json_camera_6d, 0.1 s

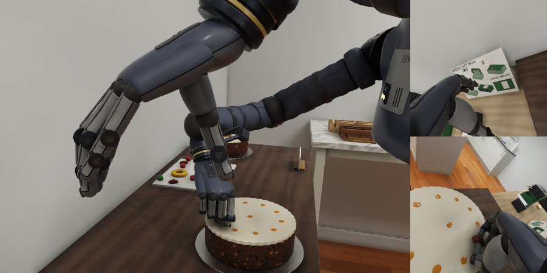R 33 187 712, -1 96 26, 32 25 -91, 6, tips 18 32 106, 18 61 108, 7 44 66, -10 42 59, -22 41 54. L -40 32 304, -2 97 26, 99 -2 14, 96, tips 15 12 123, 21 -106 124, 4 -106 125, -13 -107 122, -28 -104 102. Base. Camera 440, 1 -97 -26
{"right": {"position": [0.033, 0.187, 0.712], "rotation": [0.947, -0.072, 0.314, 0.322, 0.253, -0.912], "gripper": 0.006, "thumb": [0.018, 0.032, 0.106], "index": [0.018, 0.061, 0.108], "middle": [0.007, 0.044, 0.066], "ring": [-0.010, 0.042, 0.059], "little": [-0.022, 0.041, 0.054]}, "left": {"position": [-0.040, 0.032, 0.304], "rotation": [-0.140, -0.259, 0.956, 0.990, -0.022, 0.140], "gripper": 0.096, "thumb": [0.015, 0.012, 0.123], "index": [0.021, -0.106, 0.124], "middle": [0.004, -0.106, 0.125], "ring": [-0.013, -0.107, 0.122], "little": [-0.028, -0.104, 0.102]}, "base": [0.000, 0.000, 0.000]}

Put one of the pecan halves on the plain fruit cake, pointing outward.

{"right": {"position": [0.034, 0.190, 0.713], "rotation": [0.946, -0.072, 0.316, 0.323, 0.253, -0.912], "gripper": 0.002, "thumb": [0.018, 0.033, 0.105], "index": [0.019, 0.057, 0.106], "middle": [0.007, 0.045, 0.066], "ring": [-0.011, 0.042, 0.059], "little": [-0.022, 0.041, 0.054]}, "left": {"position": [-0.039, 0.032, 0.304], "rotation": [-0.140, -0.259, 0.956, 0.990, -0.021, 0.139], "gripper": 0.096, "thumb": [0.015, 0.012, 0.123], "index": [0.021, -0.106, 0.124], "middle": [0.004, -0.106, 0.125], "ring": [-0.013, -0.107, 0.122], "little": [-0.028, -0.104, 0.102]}, "base": [0.000, 0.000, 0.000]}
